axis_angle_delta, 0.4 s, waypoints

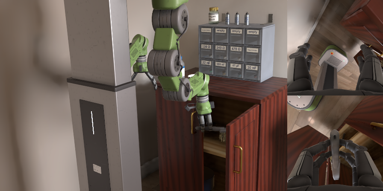R 446 -119 643, 13 -3 -99, 73 68 7, 15, tips 18 -16 145, 18 15 146, -18 16 145, -18 -15 146. L 442 290 797, 0 0 -100, 58 -81 0, 126, tips 18 74 147, 18 -74 147, -18 -74 147, -18 74 147. Camera -1045 -1058 1349, 71 64 -29, 66 -75 -5

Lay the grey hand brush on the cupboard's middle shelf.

right position: 4.8 -5.8 -9.1; rotation: -0.01 -0.05 1.00 27.4; gripper: 0.0; thumb: 0.0 2.8 -1.5; index: 0.0 -4.0 -2.5; middle: 0.0 -3.8 -2.4; ring: 0.0 4.1 -2.7
left position: 0.0 0.0 0.0
